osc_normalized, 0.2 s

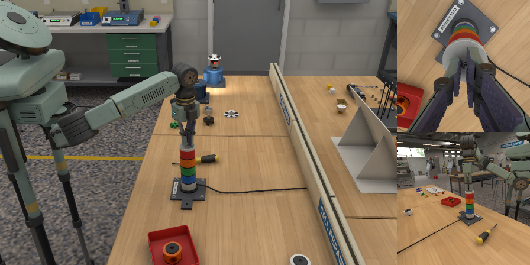R 714 -81 220, 0 0 -100, 78 63 0, 6. Base. Camera 838 -1132 848, -7 87 -49, 100 7 -2

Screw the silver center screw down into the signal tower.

[0.001, -0.002, 0.000, 0.002, 0.000, -0.667, 1.00, 0.000, 0.000, 0.000]
